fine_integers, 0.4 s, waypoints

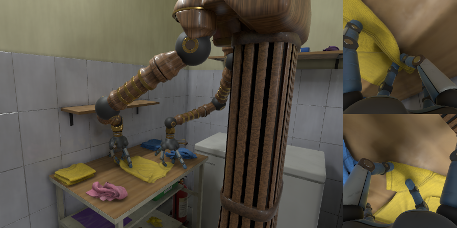R 471 -175 20, 0 0 -100, 19 98 0, 48, tips 0 -33 178, 146 0 157, 0 34 179, -146 0 158. L 732 35 37, 1 -8 -100, 10 99 -8, 1, tips 0 12 181, 116 0 177, 1 -9 182, -115 0 177. Base. Camera -284 890 592, 57 -81 -17, -82 -58 3
47053,-17537,1988,-3063,-31264,-24,4779,0,-3328,17840,14630,-8,15733,-4,3411,17916,-14591,-5,15768,73185,3528,3727,1612,31157,-1287,94,0,1174,18125,11568,-6,17721,53,-880,18199,-11546,12,17729,0,0,0

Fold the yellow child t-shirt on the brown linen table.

47053,-17549,1956,-3063,-31263,-19,4853,0,-3401,17930,14557,-9,15713,-3,3450,17963,-14624,-6,15736,73114,2861,3389,1676,31089,-1968,16,0,-108,17429,11527,-6,17739,26,742,17291,-11536,12,17737,17,-1,0
